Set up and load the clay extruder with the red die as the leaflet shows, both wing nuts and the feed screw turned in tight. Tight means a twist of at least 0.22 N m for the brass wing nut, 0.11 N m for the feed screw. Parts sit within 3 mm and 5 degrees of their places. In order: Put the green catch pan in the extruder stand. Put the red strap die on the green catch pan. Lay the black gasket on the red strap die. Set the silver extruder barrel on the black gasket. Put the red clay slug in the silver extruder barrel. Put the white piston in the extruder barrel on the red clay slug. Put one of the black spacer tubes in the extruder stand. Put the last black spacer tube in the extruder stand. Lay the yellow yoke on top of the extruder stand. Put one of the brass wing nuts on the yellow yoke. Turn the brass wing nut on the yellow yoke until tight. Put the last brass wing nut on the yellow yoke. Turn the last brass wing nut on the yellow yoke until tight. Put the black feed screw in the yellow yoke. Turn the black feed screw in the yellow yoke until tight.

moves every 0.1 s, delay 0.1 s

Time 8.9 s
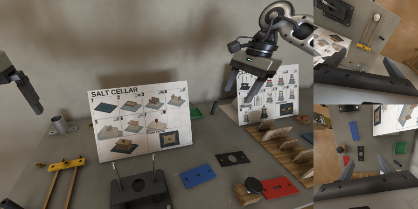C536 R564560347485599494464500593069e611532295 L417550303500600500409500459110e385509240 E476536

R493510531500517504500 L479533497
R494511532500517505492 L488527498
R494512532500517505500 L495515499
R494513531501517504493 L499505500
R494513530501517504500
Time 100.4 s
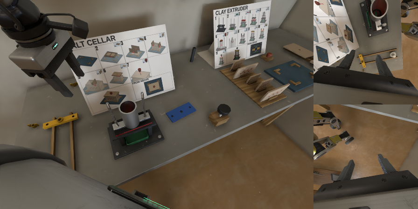C552 R592558267500600500568500574070e627523207 L442564317503599510492510401062e380527282 E520552

L457508516503488491500e491524457
L457509519502488492500
L458510521502488492497
L460512523503488491497
L462513525503488491500e501508489
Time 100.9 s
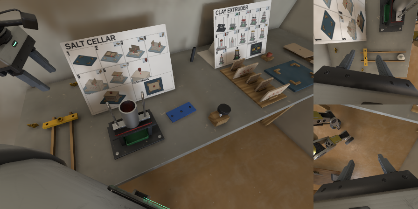C552 R592558267500600500568500574070e627523207 L418568327518597517517514402059e375537260 E520552

L466515529502488491500e501507498
L469517533503488491500
L474519536503487492500
L479520539502487492500
L486521542503488491500
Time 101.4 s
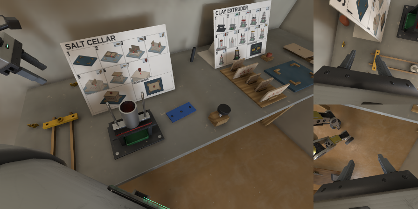C552 R592558267500600500568500574070e627523207 L400578345529592526541513410059e375539259 E520552

L493522544503488491497
L501523544503488491497
L507523544503488491500
L512523543503488491500
L518522542503487491500
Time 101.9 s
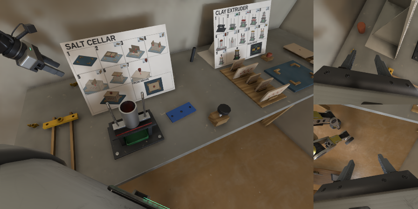C552 R592558267500600500568500574070e627523207 L398591368538584538562507422056e377533274 E520552

L523522541503487491500
Re501500500 L526523539503489491500e520499538
L529523536502492493500e524507537
L531523533501496496500
L530519529
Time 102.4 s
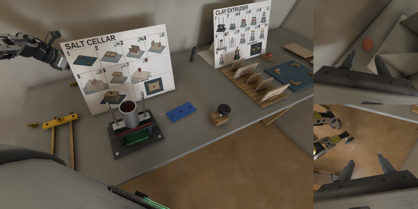C552 R592558267500600500568500574070e627523207 L410603389541577549577500436056e387530295 E520552

L525516522500499499500
L515509512
L506503504
hold
hold
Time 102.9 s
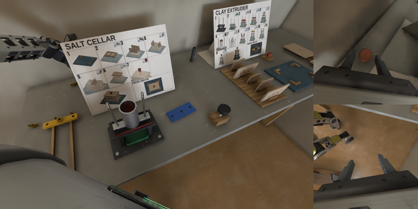C552 R592558267500600500568500574070e627523207 L419609397541576550577500437056e396534306 E520552

hold
hold
L503509502
L506518504
L506521503
L502518501
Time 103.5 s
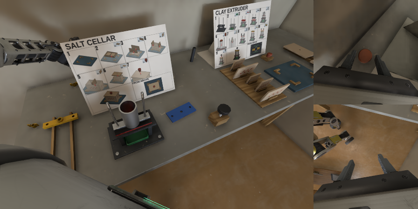C552 R592558267500600500568500574070e627523207 L420614398541576550577500436056e398537307 E520552

L500511500
L500504500
hold
L500500500500500501497
L500500500
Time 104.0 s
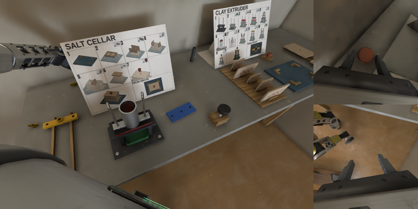C552 R592558267500600500568500574070e627523207 L420618398541576550577500436056e400540309 E520552

L500500500500500500497
L500500500500500500497
L500500500500500500497
L500500500500500500497
L500500500500500500497
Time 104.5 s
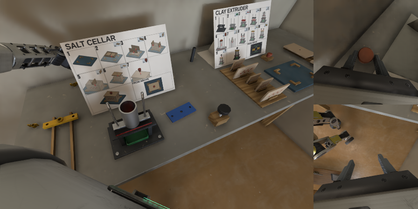C552 R592558267500600500568500574070e627523207 L421618398541577550577500436047e401540309 E520552

L500500500500500500497
L500500500500500500497
L500500500500500500497
hold
L500500500500500500497
L500500500500500500497
L500500500500500500497
L500500500500500500497
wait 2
L494489494500500500497
L487479486500501500500
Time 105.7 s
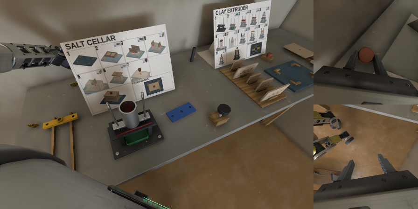C552 R592558267500600500568500574070e627523207 L420618398541577550577500436043e401540309 E520552

L479475478500506500500
L476477471500512500500
L476478468500517499500
L479477467500519499500
L481477467500519500500
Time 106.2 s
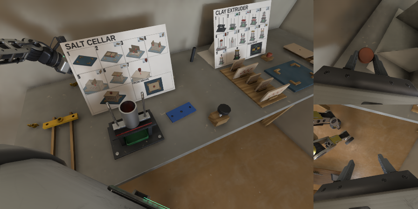C552 R592558267500600500568500574070e627523207 L410606385548577542566500425043e389533297 E520552

L483477466500519500500
L486476464500520500500
L489475463500520500500
L493475462500519499500
L497474461500519499500
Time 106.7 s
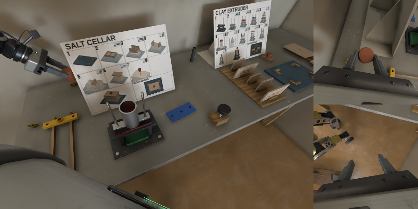C552 R592558267500600500568500574070e627523207 L401593366560577522535500406043e382530286 E520552

L502474461500520500500
L507475462500520500500
L512475464500519499500
Re501500500 L517475465499519499500e495504484
L522476467499520500500
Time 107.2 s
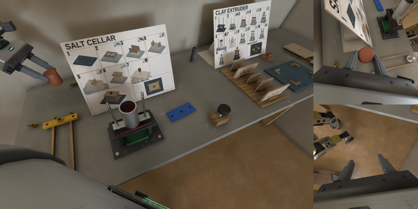C552 R592558267500600500568500574070e627523207 L403580345564577500500501400043e377529274 E520552

L525478469500520500500
L528480471500519500500
L531481474500519499500
L534482477499520499500
L536483479499520500500
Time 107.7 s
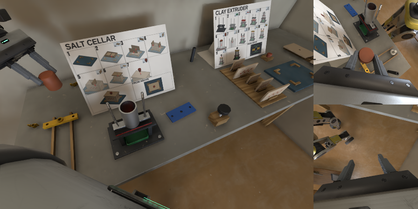C552 R592558267500600500568500574070e627523207 L418569329560577478464501407043e376530270 E520552

L537485481500519500500
L537486483500519499500
L538487485499519499500
L538489486499519500500
L539491488500519500500
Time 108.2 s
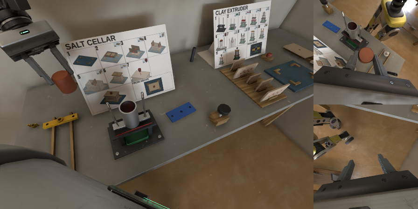C552 R592558267500600500568500574070e627523207 L438561319547577457433500426043e379528279 E520552

L539491490500518499500
L540493491500518499500
L541495492500517500500e526489536
L544498494500513500500e527489534
L544502496500507499500e528492530
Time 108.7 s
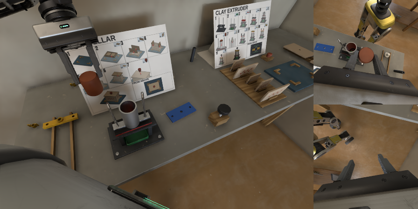C552 R592558267500600500568500574070e627523207 L460557313529577443411500454043e390524298 E520552

L537510498e524497523
L527516500500500500500
L514520500
L504520500
L499520500
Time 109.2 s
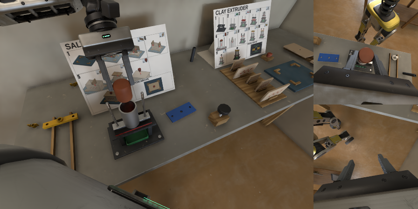C552 R592558267500600500568500574070e627523207 L478563312525577441408499460043e401523310 E520552

L499518501
L500510501
L500503500
hold
hold
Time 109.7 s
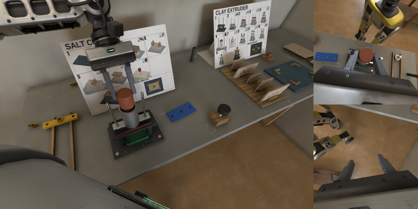C552 R592558267500600500568500574070e627523207 L478570312525577441408500460043e400525310 E520552

hold
L500500500
L500502500
L500503499
L500504500
L499504500
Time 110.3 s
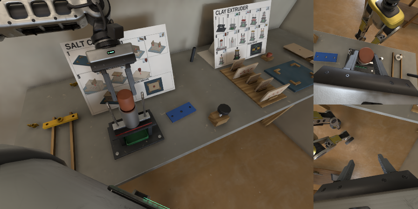C552 R592558267500600500568500574070e627523207 L478571312525577441408500460043e400526310 E520552

L499504500
L500504500
L500504500
L500503500
hold
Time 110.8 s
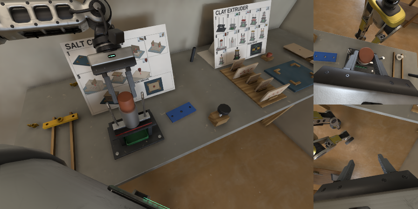C552 R592558267500600500568500574070e627523207 L477574312525577441408500460043e400526310 E520552

hold
hold
L500506500
L500512500
L500513500
L500510500
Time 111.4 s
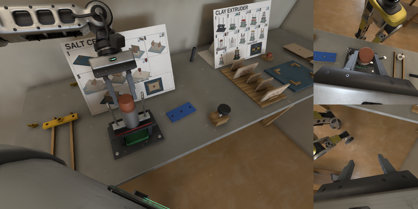C552 R592558267500600500568500574070e627523207 L477577312526577441408500460043e400527310 E520552

L500505500
L500502500500500500510
hold
hold
hold
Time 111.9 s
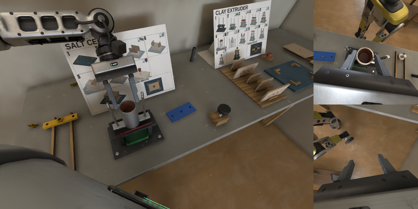C552 R592558267500600500568500574070e627523207 L477580312525577441408500460053e401528310 E520552

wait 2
L500486500e500493499
L500471500e498487498
L498461500
L494458500
L482461502
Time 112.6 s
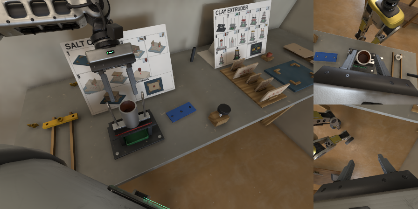C552 R592558267500600500568500574070e627523207 L477569312525577442408500460053e400524309 E520552

L469468503
L461479503
L458490503
L464500503
L474508502
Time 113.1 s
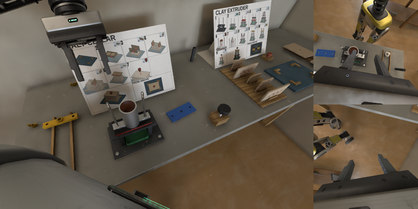C552 R592558267500600500568500574070e627523207 L460554313526577442408500460053e391523300 E520552

L486508501
hold
L500501500500500500500
hold
B499500499
B493500491
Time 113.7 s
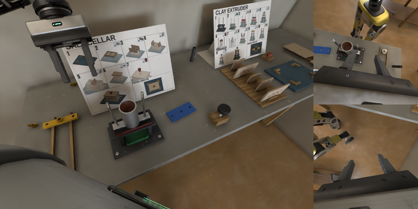C552 R592558267500600500568500574070e627523207 L453556314526577442408500460053e388524296 E520552

B480500476
B467501459
R500499496 L501498497 B456502446
L501499499 B450503438
B447503436
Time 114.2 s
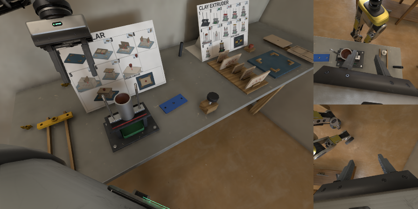C552 R593558267500600500568500574070e627523207 L453556314526577441408500460053e388524296 E520552

B449503438
B456503445
B466502457
B478501472
B492500488
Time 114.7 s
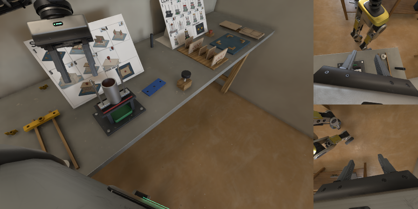C552 R593558267500600501568500574070e627523207 L453556314526577442408500460053e388524297 E520552

R500500502 L499501501 B506500495
R500501503 B519500492
B531499484
B541499478
B550499473
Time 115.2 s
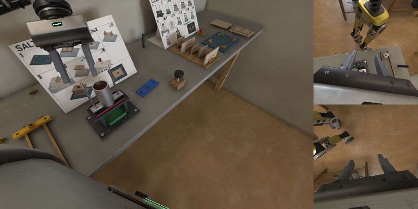C552 R593558267500600501568500574070e627523207 L453556314526577442408500460053e388524296 E520552

L501500502 B556499469
R501500500 B561498466
L501500500 B562498465
B561498466
B558498468
